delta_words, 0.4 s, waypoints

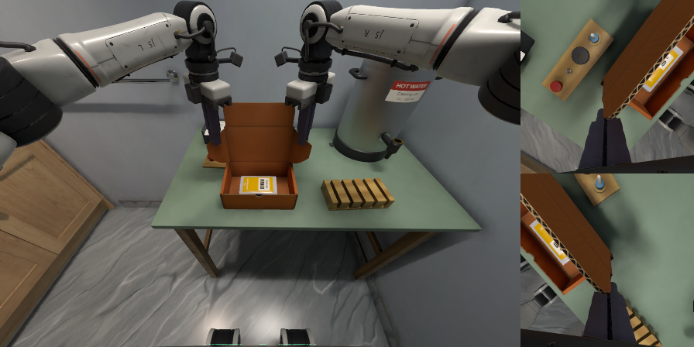R 124 296 424, 4 100 -1, 72 -2 70, 2. L -131 297 425, -4 100 -1, 70 2 -71, 2. Base. Head 0 46. Camera 487, 0 72 70, 100 0 0

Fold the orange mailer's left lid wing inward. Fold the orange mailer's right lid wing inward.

R left 15 down 3 near 17 tipaway 4 cw 28 tipleft 2 close 2 L right 15 down 3 near 17 tipaway 4 ccw 28 tipright 2 close 2 B500500500 E500500
